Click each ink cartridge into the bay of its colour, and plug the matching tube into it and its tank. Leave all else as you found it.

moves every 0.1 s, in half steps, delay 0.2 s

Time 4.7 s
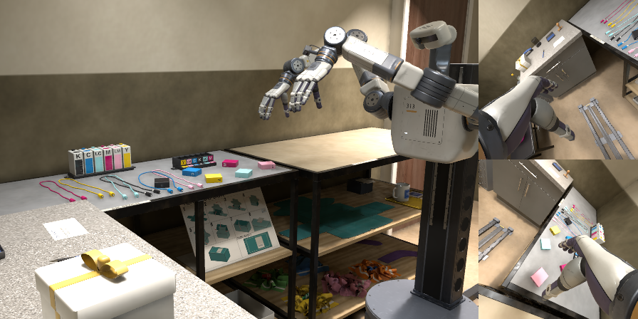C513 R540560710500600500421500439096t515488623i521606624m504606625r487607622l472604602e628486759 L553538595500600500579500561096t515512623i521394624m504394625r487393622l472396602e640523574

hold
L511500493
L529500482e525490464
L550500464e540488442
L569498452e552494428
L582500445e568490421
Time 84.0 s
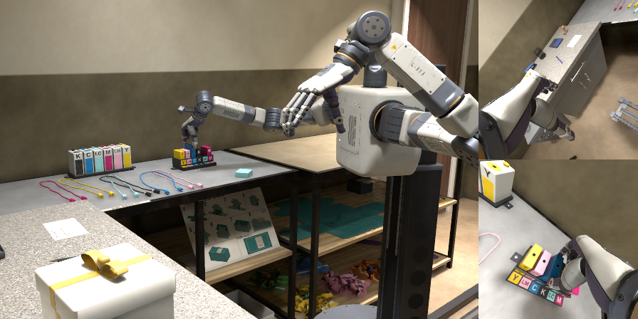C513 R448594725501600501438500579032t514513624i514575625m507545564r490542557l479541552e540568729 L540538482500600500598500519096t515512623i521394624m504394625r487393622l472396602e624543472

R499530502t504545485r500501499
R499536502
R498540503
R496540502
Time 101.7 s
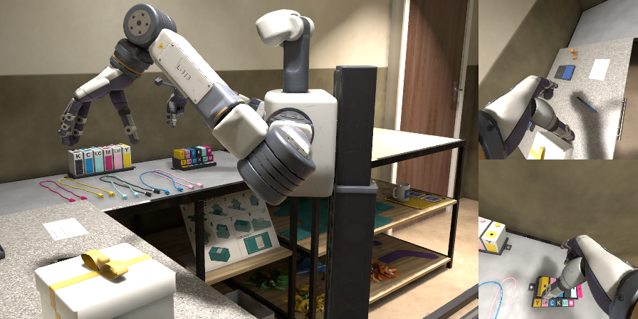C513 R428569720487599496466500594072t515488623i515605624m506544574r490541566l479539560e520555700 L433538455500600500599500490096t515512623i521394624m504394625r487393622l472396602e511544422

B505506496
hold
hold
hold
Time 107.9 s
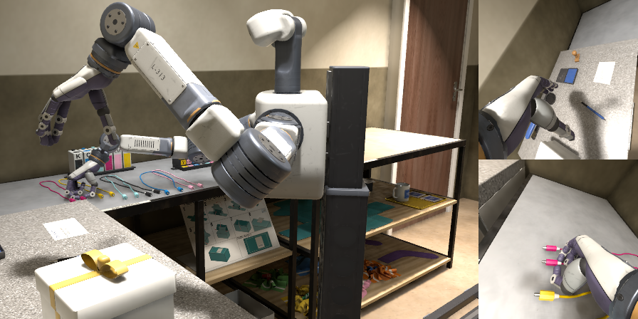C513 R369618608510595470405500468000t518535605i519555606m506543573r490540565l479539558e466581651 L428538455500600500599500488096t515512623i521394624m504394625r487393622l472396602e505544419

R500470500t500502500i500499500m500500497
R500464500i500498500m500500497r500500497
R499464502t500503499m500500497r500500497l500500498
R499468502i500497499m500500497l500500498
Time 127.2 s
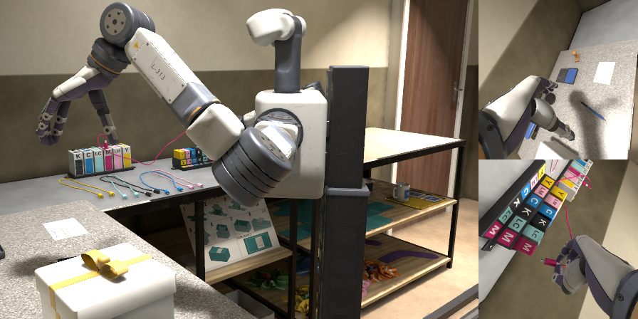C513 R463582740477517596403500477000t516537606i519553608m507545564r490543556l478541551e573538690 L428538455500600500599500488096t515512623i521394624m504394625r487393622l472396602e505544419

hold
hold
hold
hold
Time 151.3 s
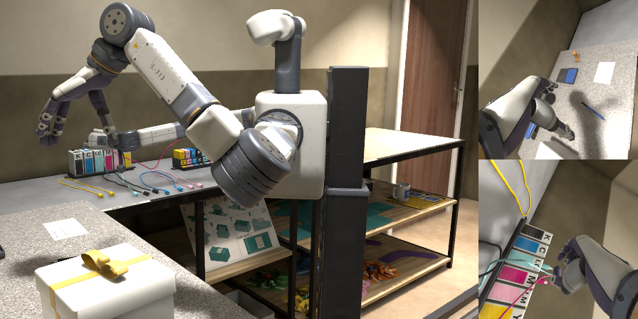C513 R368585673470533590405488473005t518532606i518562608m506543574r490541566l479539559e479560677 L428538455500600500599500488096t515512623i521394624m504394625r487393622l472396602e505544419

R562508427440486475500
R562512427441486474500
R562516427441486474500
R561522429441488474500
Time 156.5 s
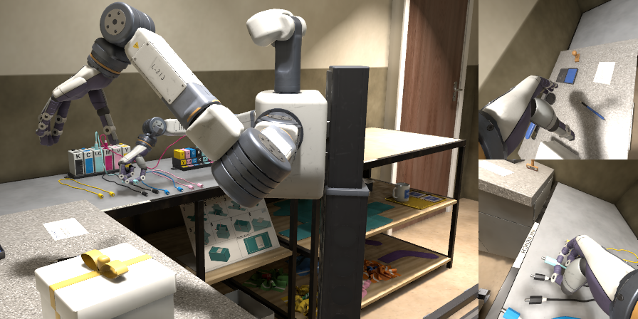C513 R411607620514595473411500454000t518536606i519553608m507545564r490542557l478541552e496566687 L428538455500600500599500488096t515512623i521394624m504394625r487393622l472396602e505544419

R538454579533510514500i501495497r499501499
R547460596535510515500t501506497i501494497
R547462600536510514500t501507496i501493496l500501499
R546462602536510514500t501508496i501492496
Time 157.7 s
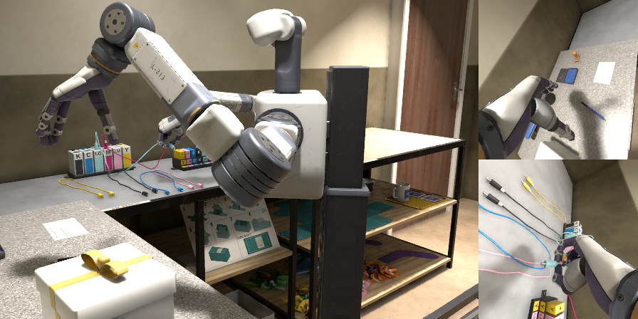C513 R435583680487587548403500474000t516537606i524552608m507545563r489543556l478542551e540547699 L428538455500600500599500488096t515512623i521394624m504394625r487393622l472396602e505544419

R546490605541510509500i499495497m500500501r500500501e570482487
R547492607542510508500l501499501
R546494609541512505500
R545494606541512505500
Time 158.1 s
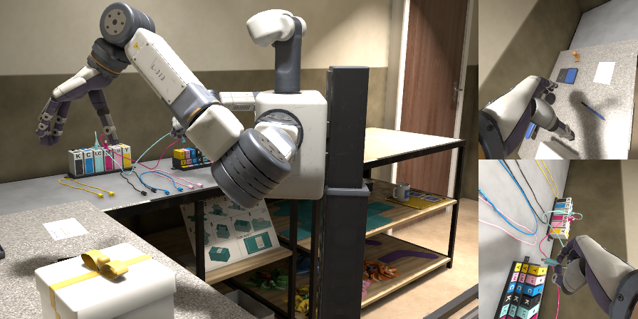C513 R445579703486568572402500482000t517536606i520553608m507545563r490543556l478542551e556542697 L428538455500600500599500488096t515512623i521394624m504394625r487393622l472396602e505544419

R544496605541512505500
R541508594544512504500
R533520579544510504500e508506498
R517530547536508502500t501506498i500494497
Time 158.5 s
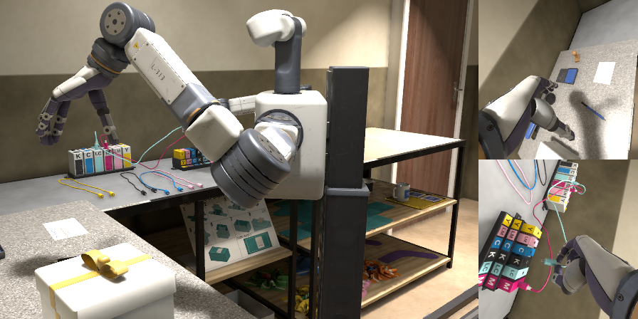C513 R455577727492542590400500491000t517536606i520553608m507545563r490543557l478541552e563539694 L428538455500600500599500488096t515512623i521394624m504394625r487393622l472396602e505544419

R505530519527506501500t501505498i500495497
R501520503516504500500
R499506497
hold
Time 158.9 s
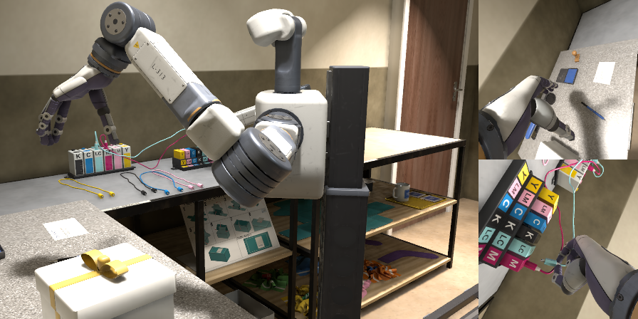C513 R458582736496520598400500496000t516536606i519553608m507545563r490543557l478541552e561541695 L428538455500600500599500488096t515512623i521394624m504394625r487393622l472396602e505544419

hold
hold
hold
hold
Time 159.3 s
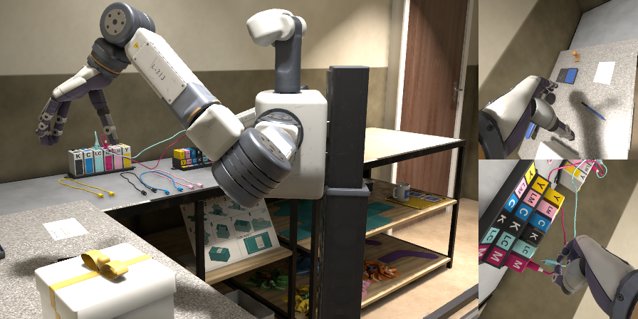C513 R459583736497519598400500497000t516536606i519553608m507545563r490543557l478541552e561541695 L428538455500600500599500488096t515512623i521394624m504394625r487393622l472396602e505544419

R498498499
hold
hold
hold
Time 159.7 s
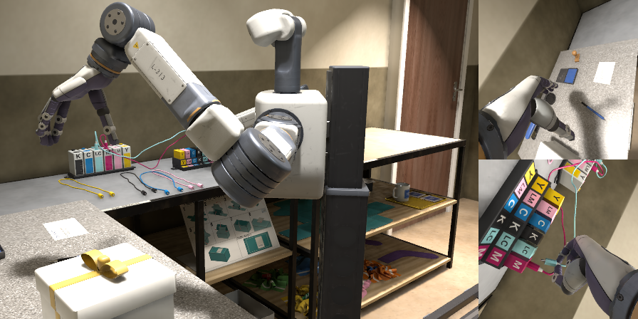C513 R458582736497519598400500497000t516536606i519553608m507545563r490543557l478541552e561541695 L428538455500600500599500488096t515512623i521394624m504394625r487393622l472396602e505544419

R500504500495500513500t502507497i502493496
R501510498492500526500r500500499
R502512501493500528500i501493496l500500499
R502510501493500524500m500500499
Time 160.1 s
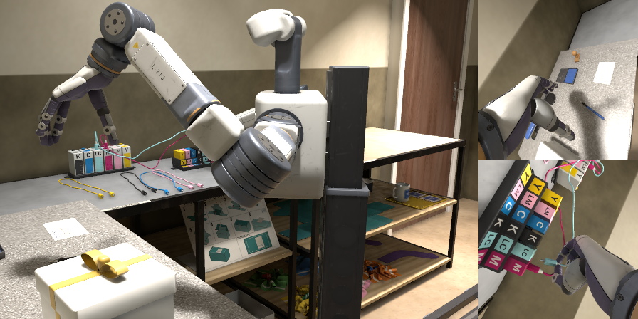C513 R458583735495521598400491497000t517536606i521553608m507545563r490543557l478541552e561541695 L428538455500600500599500488096t515512623i521394624m504394625r487393622l472396602e505544419

R500506500496500516500
R500502500
hold
hold
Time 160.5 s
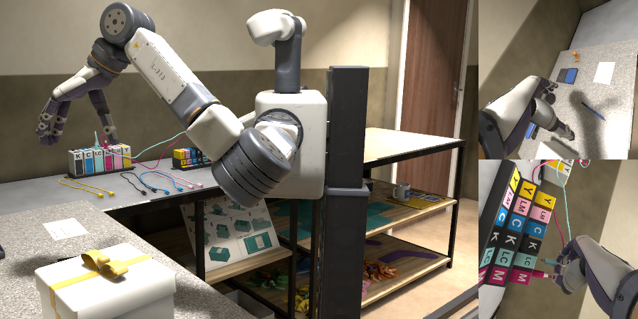C513 R458585735492524597402479497000t517536606i519553608m507545563r490543556l478541551e561542695 L428538455500600500599500488096t515512623i521394624m504394625r487393622l472396602e505544419

hold
R500504500498500499500
R500508500
R502510501
R502510501
R500510500
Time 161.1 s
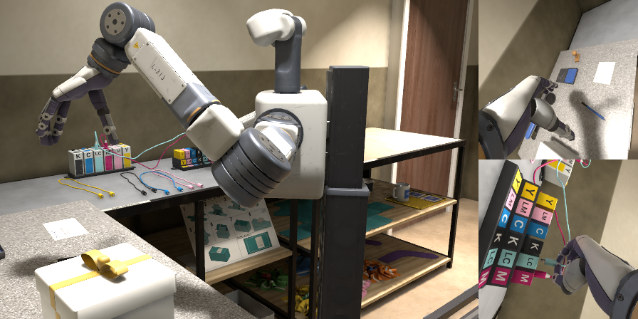C513 R458586735492524597402479497000t517536606i519553608m507545562r490543556l478541551e561542696 L428538455500600500599500488096t515512623i521394624m504394625r487393622l472396602e505544419

R498512499
R500514500
R501518503t503508496i502492495
Rt503510496i502490494
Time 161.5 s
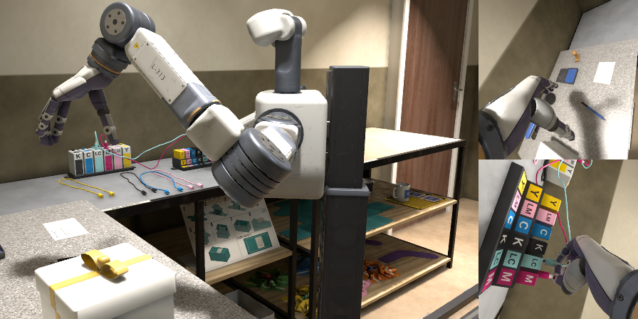C513 R458588735492524597402479497000t515537606i519553608m507545562r490543556l478541551e560542696 L428538454500600500599500488096t515512623i521394624m504394625r487393622l472396602e505544419

Rt504511495i502489493
Rt503511495i500487492
Rt504512494i502486491
R502512501t505515492i504484489
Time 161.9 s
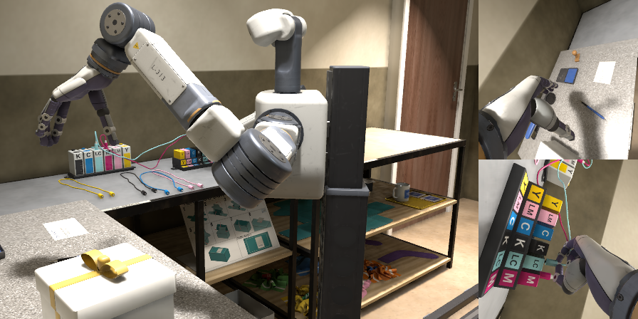C513 R458588736492524597402479497000t514538605i519553608m507545562r490543556l478541551e559542696 L428538454500600500599500488096t515512623i521394624m504394625r487393622l472396602e505544419

R504520500t505516491i504483488
R506530501
R510538503
R511544504
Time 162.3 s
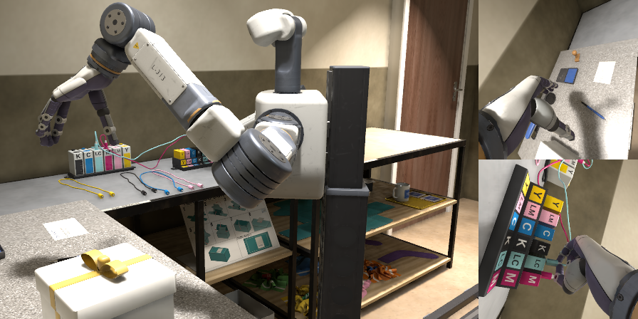C513 R458589735492523597402478497000t514539605i519554608m507545562r490543556l478541551e559542696 L428538454500600500599500488096t515512623i521394624m504394625r487393622l472396602e505544419

R510544506
hold
hold
R503522506
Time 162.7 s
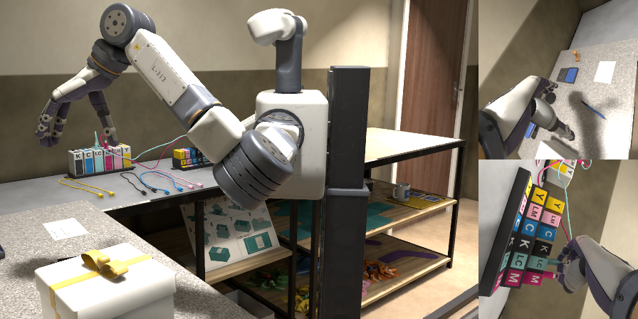C513 R459590735492523597403476497000t513542604i518556609m507545562r490543556l478541551e558543696 L428539453500600500599500488096t515512623i521394624m504394625r487393622l472396602e505544419

R501506507
R501504507
hold
hold
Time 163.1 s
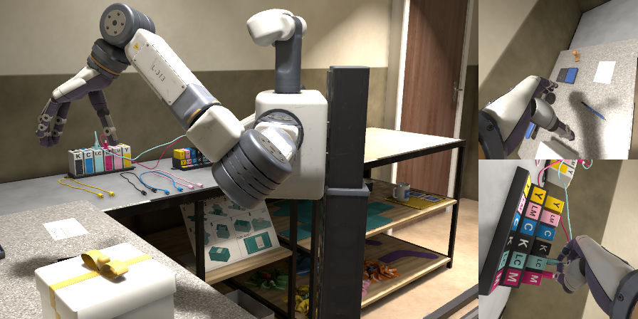C513 R459589736492525597402478498000t514541604i519555609m507545562r490543556l478541551e560542696 L428538455500600500599500488096t515512623i521394624m504394625r487393622l472396602e505544419

hold
hold
R505516503
R507526504
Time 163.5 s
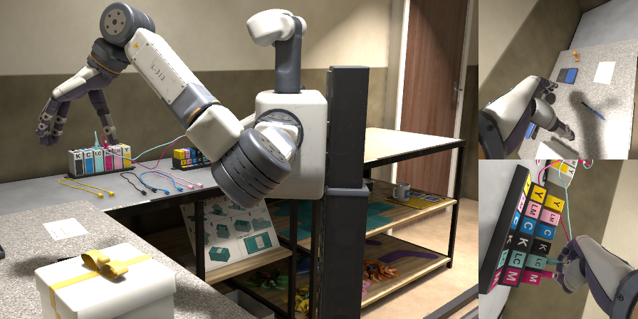C513 R459589736492524597402479497000t515541604i519555609m507545562r490543556l478541551e560542696 L428538455500600500599500488096t515512623i521394624m504394625r487393622l472396602e505544419

R509536505
R510544506
R510546506
hold
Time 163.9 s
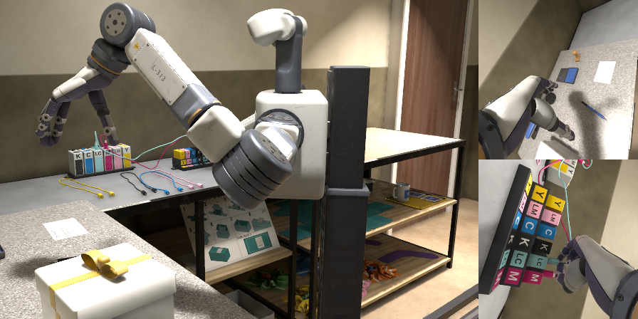C513 R460590736492523597403477497000t514542603i518556610m507545562r490543556l478541551e559542696 L428538454500600500599500488096t515512623i521394624m504394625r487393622l472396602e505544419

Ri505479485
hold
R503534502t506510494i505479486
R504524500t505508496i504481488
R503512499t505507497i504482489
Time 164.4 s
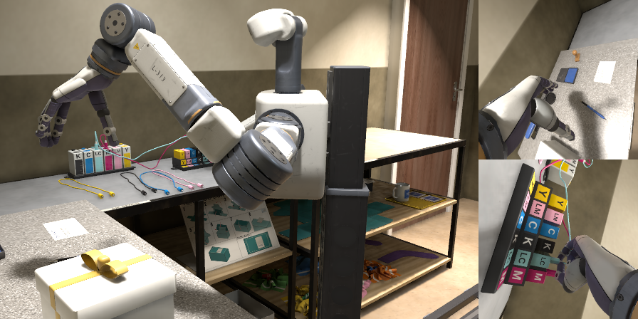C513 R460591736492523597403477498000t514543603i518557610m507545562r490543556l478541551e559542696 L428539454500600500599500488096t515512623i521394624m504394625r487393622l472396602e505544419

R501504498t505506497i504483490
R501496498t504506497i503484490
Rt504506497
R503498499i503486491
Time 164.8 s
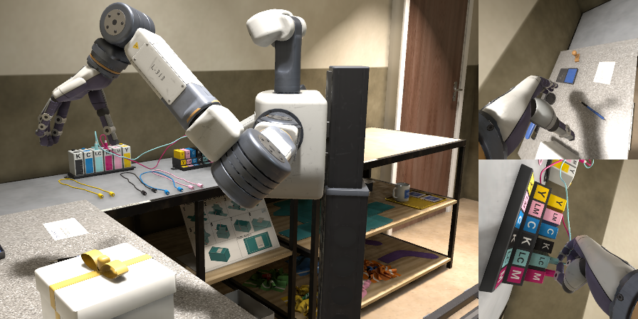C513 R460590736492525597402479498000t516541604i518555610m507545562r490543556l478541551e560542696 L428538455500600500599500488096t515512623i521394624m504394625r487393622l472396602e505544419

hold
Rt502506497
hold
Rt502506498i502487492
Rt502502500i502492494m500500503r500499502l500499501
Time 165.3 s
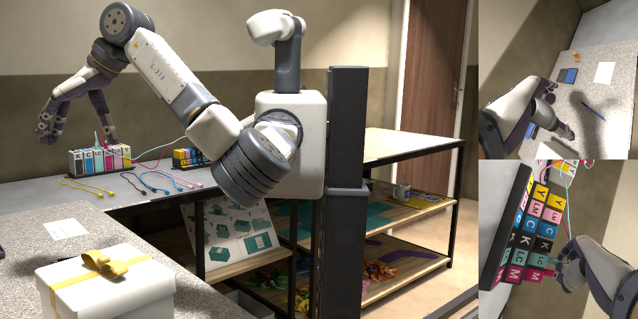C513 R460590736492524597402479498000t516541604i519555610m507545562r490543556l478541551e560542696 L428538455500600500599500488096t515512623i521394624m504394625r487393622l472396602e505544419

Rt501495503i500502497m500499506r500499504l501498505
Rt500490503i498508498m500497509r500497507l501497506
Rt500489503i498509498m500499508r500498508l501499507
Rt500492501i498508499m499500506r500499505
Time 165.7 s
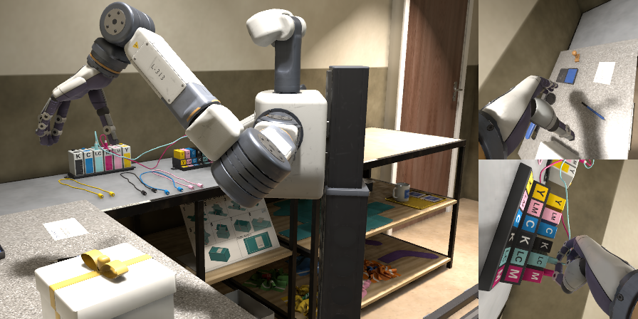C513 R460590736492524597402479498000t517538605i520557609m507544567r490542559l478540553e560542696 L428538455500600500599500488096t515512623i521394624m504394625r487393622l472396602e505544419

Rt501497500i499504500r500500502
Ri499500500r500500501l500500501
Ri500499500r500500501
Rt500501500
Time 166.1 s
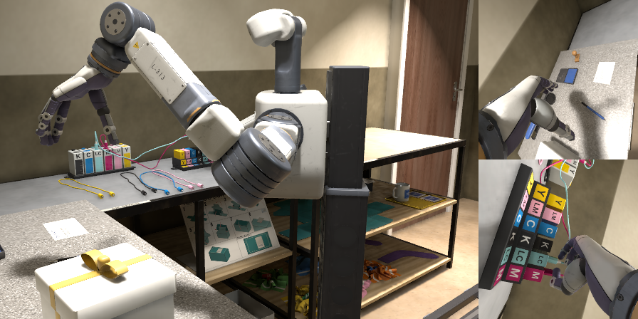C513 R460590736492524597402479497010t518529607i517565608m506543574r490540565l479539559e560542696 L428538455500600500599500488096t515512623i521394624m504394625r487393622l472396602e505544419

R499500497
R500500491
R502502480
R504500465497498498500
R503498446492494498500e512502495
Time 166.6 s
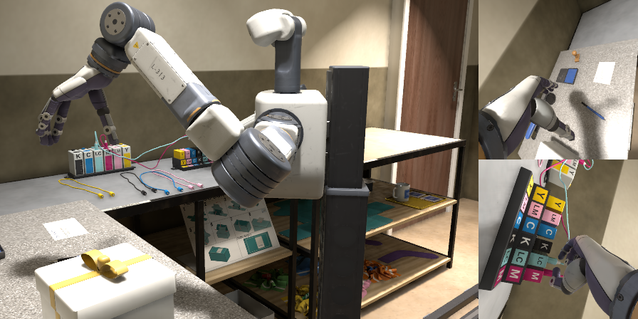C513 R460590734492524597402479497009t518530607i518565608m506543574r490540566l478539559e560541696 L428538455500600500599500488096t515512623i521394624m504394625r487393622l472396602e505544419

R500496422481488496500e526500491
R498496402469482494500e532492488
R490494391457474491500
R485494388450468488500
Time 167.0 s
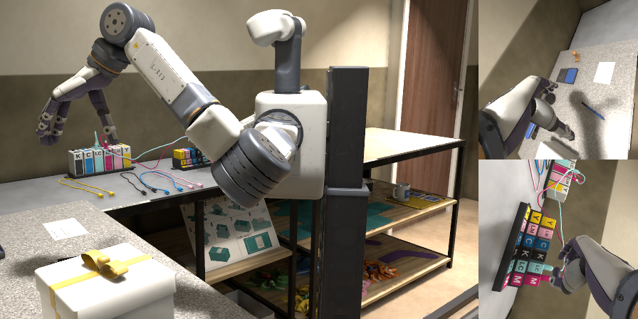C513 R460590718485537592402482492009t518530607i518565608m506543574r490540566l478539559e565541694 L428538455500600500599500488096t515512623i521394624m504394625r487393622l472396602e505544419

R482494391447468484500
R479498391445468480500
R478502393446468478500
R476504392446468478500
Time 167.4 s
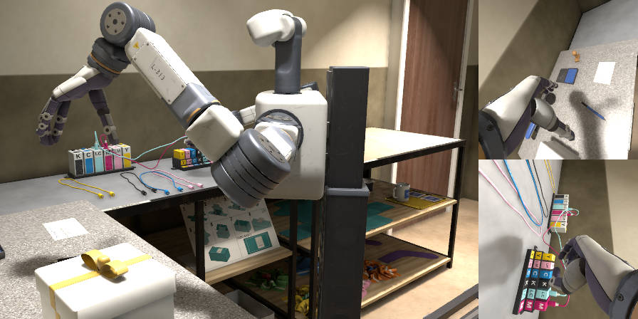C513 R456590693474570566404487475009t518530607i518565608m506543574r490540566l478539559e568536692 L428538455500600500599500488096t515512623i521394624m504394625r487393622l472396602e505544419

R475510394448470475500
R474514396449472473500e441526524
R473520397452472471500
R473524397453472469500
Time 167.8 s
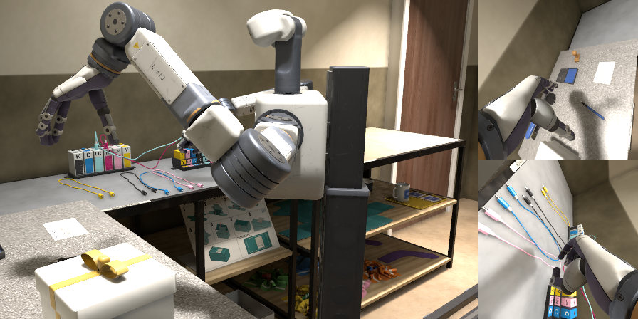C513 R452593668478593529410492458009t518530607i518565608m506543574r490540566l478539559e559537696 L428538455500600500599500488096t515512623i521394624m504394625r487393622l472396602e505544419

R473528393453474466500
R475530398455476465500
R478536414461476464500
R481540436466478467500
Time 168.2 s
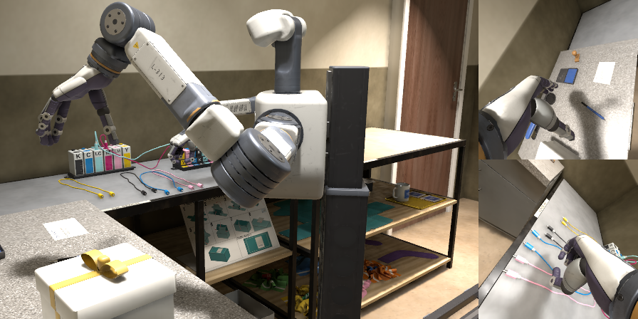C513 R447598648496600498417496445009t518530607i518565608m506543574r490540566l478539559e545546699 L428538455500600500599500488096t515512623i521394624m504394625r487393622l472396602e505544419

R487538465474484474500
R495532488482490483500
R498518499491496492500
hold
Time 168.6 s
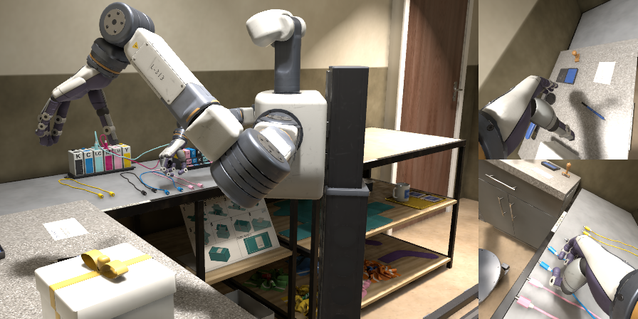C513 R445606635522594475426500433009t518530607i518565608m506543574r490540566l478539559e525558698 L428538455500600500599500488096t515512623i521394624m504394625r487393622l472396602e505544419

R500502500
hold
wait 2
R504508498
R505516496502500501500
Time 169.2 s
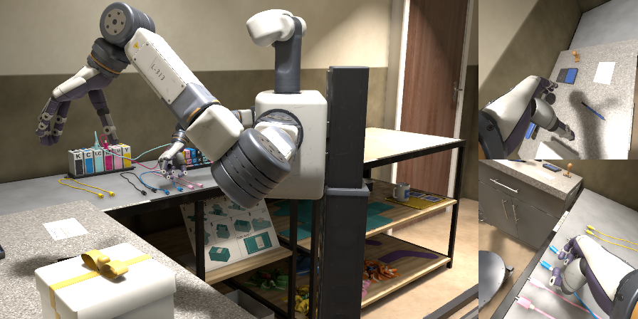C513 R445607635523594474426500433009t518530607i518565608m506543574r490540566l478539559e525559698 L428538455500600500599500488096t515512623i521394624m504394625r487393622l472396602e505544419

R506528494503502502500
R506534494505502503500
R505534496
R501530498
